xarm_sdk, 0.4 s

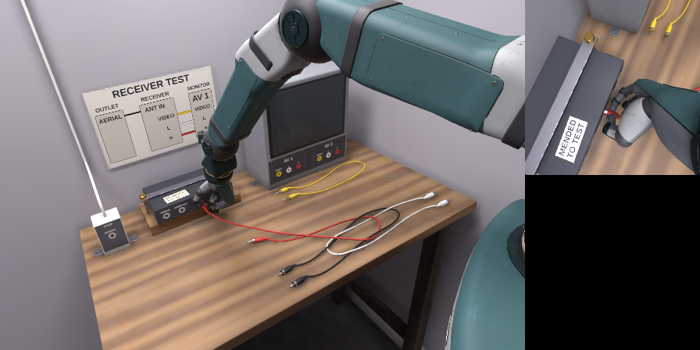R 747 -101 41, 65 41 -65, -31 -64 -71, 0, tips 18 38 106, 21 58 108, 7 45 63. Camera 151 368 568, 54 -66 -52, -80 -59 -8
arm.set_servo_cartesian([747.2, -101.1, 40.8, -132.4, -16.6, -43.3])
arm.set_gripper_position(0)
arm.move_thumb(17.6, 37.5, 105.8)
arm.move_index(21.2, 58.4, 108.2)
arm.move_middle(6.7, 45.4, 62.6)

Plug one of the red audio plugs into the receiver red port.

arm.set_servo_cartesian([747.3, -101.1, 41.5, -132.2, -16.6, -43.3])
arm.set_gripper_position(58)
arm.move_thumb(16.7, 31.4, 106.9)
arm.move_index(18.3, 62.9, 107.6)
arm.move_middle(6.8, 45.4, 62.7)
